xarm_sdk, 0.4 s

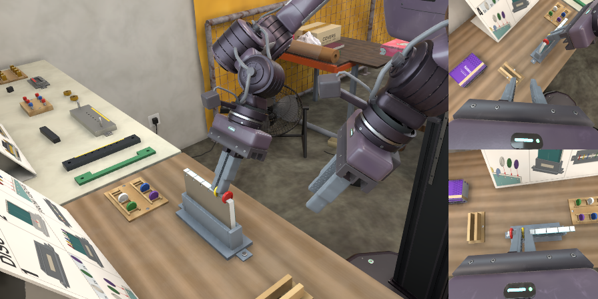R 598 -66 988, 52 6 -85, 11 -99 0, 4. L 546 124 1059, 36 -39 -84, -74 -68 0, 30. Base. Camera 870 437 1402, -43 -75 -51, -84 53 -7
right.set_servo_cartesian([597.9, -66.2, 987.8, -179.9, -31.6, 6.4])
right.set_gripper_position(35)
left.set_servo_cartesian([545.6, 124.1, 1058.8, -179.8, -32.4, -47.6])
left.set_gripper_position(231)
base.move(0.0, 0.0, 0.0)

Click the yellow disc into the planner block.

right.set_servo_cartesian([599.1, -66.4, 993.2, -179.8, -31.5, 6.4])
right.set_gripper_position(0)
left.set_servo_cartesian([545.9, 124.1, 1058.8, -179.7, -32.4, -47.6])
base.move(0.1, 0.0, 0.0)
